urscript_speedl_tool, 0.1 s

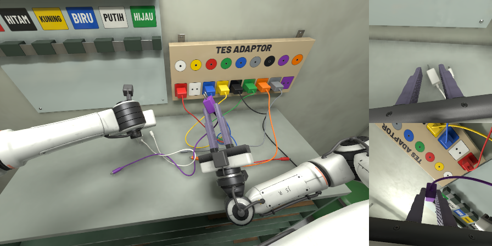R 79 286 359, -19 -48 86, -83 54 12, 23. L -187 425 428, -25 75 62, 93 0 37, 40. Base. Head -22 43. Camera 501, 0 68 73, 100 0 0

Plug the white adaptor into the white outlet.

speedl(in_tool([0.000, 0.000, 0.000, 0.00, 0.00, 0.00]), a=5) # right
rq_move(255) # right
speedl(in_tool([-0.061, 0.018, 0.026, 0.47, -0.01, -0.52]), a=5) # left
rq_move(174) # left
set_base([0.000, 0.000, 0.00])
set_head([0.00, 0.00])
